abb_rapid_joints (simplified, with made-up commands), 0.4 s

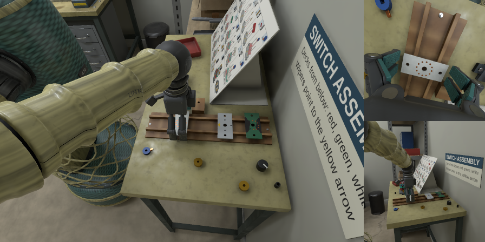R joints 130 49 51 128 -74 -70 71, 571 -187 21, 0 0 -100, 5 100 0, 108. Torso joints 427. Camera 643 -550 521, -11 59 -80, 99 7 -8
MoveAbsJ [129.5,48.6,51.2,128.0,-73.8,-69.8,70.7], v10, fine, tool0;
g_MoveTo 107.8;
Set_torso [426.7];

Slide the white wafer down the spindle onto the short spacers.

MoveAbsJ [129.4,48.5,51.1,128.1,-74.0,-69.5,70.9], v10, fine, tool0;
g_MoveTo 89.8;
